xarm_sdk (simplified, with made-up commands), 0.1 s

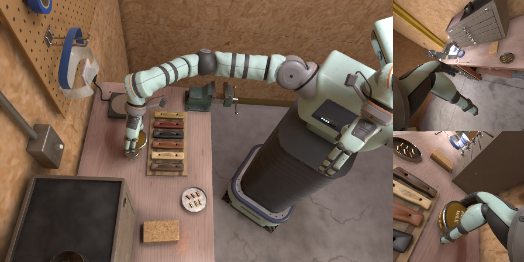R 548 -540 80, -1 0 -100, 95 32 -1, 70, tips 12 -8 104, 18 75 106, 3 76 106. L 402 -55 374, 0 0 -100, -100 0 0, 81, tips 13 10 103, 18 -89 104, 3 -89 105. Camera 828 -218 915, -46 -19 -87, -56 82 11
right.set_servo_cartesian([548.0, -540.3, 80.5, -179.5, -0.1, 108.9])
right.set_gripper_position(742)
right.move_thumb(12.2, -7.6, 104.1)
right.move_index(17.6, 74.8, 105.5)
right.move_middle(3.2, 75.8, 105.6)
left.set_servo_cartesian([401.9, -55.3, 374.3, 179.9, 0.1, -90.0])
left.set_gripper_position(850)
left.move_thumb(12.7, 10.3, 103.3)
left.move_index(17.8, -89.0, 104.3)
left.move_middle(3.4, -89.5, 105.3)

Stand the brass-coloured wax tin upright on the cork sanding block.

right.set_servo_cartesian([579.0, -496.7, 81.3, -179.7, -0.2, 109.0])
right.set_gripper_position(583)
right.move_thumb(13.5, 21.8, 107.2)
right.move_index(17.6, 53.9, 103.8)
right.move_middle(3.4, 64.7, 104.5)
